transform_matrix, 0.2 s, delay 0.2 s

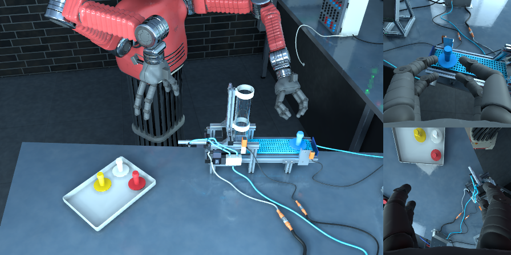R 429 -467 385, 0 0 -100, 0 100 0, 126, tips 18 -74 147, 18 74 147, -18 74 147, -18 -74 147. L 731 -30 185, 61 -54 -59, -67 -74 0, 37, tips 18 29 146, 18 -24 145, -18 -24 145, -18 25 145. Camera 1057 -1157 1081, -44 61 -66, 81 58 0
right matrix: -1.000 0.000 -0.001 0.429 0.000 1.000 0.000 -0.467 0.001 0.000 -1.000 0.385; gripper: 0.126; thumb: 0.018 -0.074 0.147; index: 0.018 0.074 0.147; middle: -0.018 0.074 0.147; ring: -0.018 -0.074 0.147
left matrix: 0.434 -0.667 0.605 0.731 -0.393 -0.745 -0.540 -0.030 0.811 -0.003 -0.585 0.185; gripper: 0.037; thumb: 0.018 0.029 0.146; index: 0.018 -0.024 0.145; middle: -0.018 -0.024 0.145; ring: -0.018 0.025 0.145

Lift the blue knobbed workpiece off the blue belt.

right matrix: -1.000 0.000 0.000 0.429 0.000 1.000 0.000 -0.467 0.000 0.000 -1.000 0.385
left matrix: 0.380 -0.699 0.606 0.751 -0.369 -0.715 -0.594 -0.039 0.848 0.002 -0.529 0.160; gripper: 0.046; thumb: 0.018 0.031 0.147; index: 0.018 -0.031 0.147; middle: -0.018 -0.031 0.147; ring: -0.018 0.031 0.147
